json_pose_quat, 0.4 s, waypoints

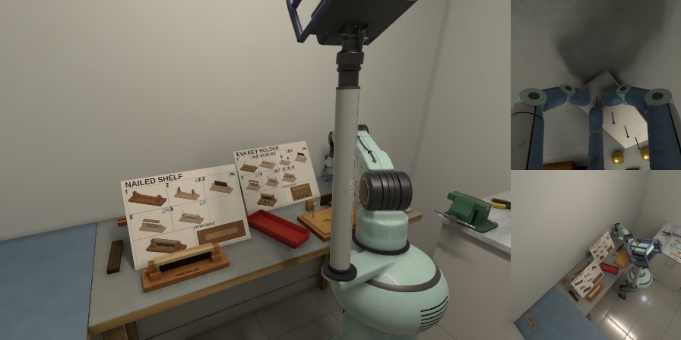R 596 -351 19, 0 1 -100, -70 -72 -1, 15, tips 0 -16 132, 13 8 133, -13 8 132. Base. Camera -523 680 634, 84 -41 -35, -44 -90 0
{"arm": {"position": [0.596, -0.351, 0.019], "rotation": [0.004, -0.927, 0.376, 0.001], "gripper": 0.015, "thumb": [0.000, -0.016, 0.132], "index": [0.013, 0.008, 0.133], "middle": [-0.013, 0.008, 0.132]}, "base": [0.000, 0.000, 0.000]}

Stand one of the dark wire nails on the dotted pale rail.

{"arm": {"position": [0.596, -0.351, 0.010], "rotation": [0.004, -0.927, 0.376, 0.000], "middle": [-0.013, 0.008, 0.133]}}
